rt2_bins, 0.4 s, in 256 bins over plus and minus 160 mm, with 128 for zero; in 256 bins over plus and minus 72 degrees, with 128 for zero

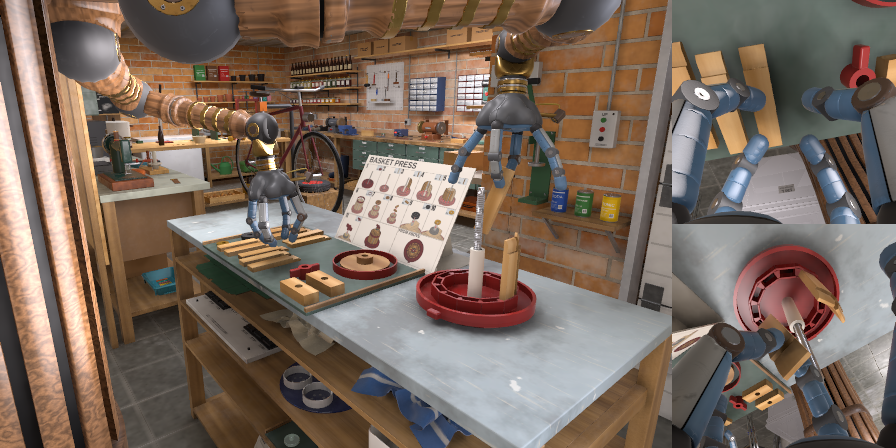R 766 -220 268, -16 -8 -98, -98 -14 17, 8, tips 0 -13 178, 116 0 177, 0 15 178, -115 0 177. L 486 248 93, 4 -12 -99, 55 -82 12, 55, tips 0 37 179, 37 0 179, 0 -37 179, -38 0 178. Base. Camera -117 -721 439, 61 74 -27, 77 -64 -2

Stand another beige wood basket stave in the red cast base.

0 133 106 74 94 116 78 255 128 128 128 128 128 128 128 128 128 128 128 128 121 143 111 137 132 139 183 128 128 128 128 128 128 128 128 128 128 128 128 128 128 128
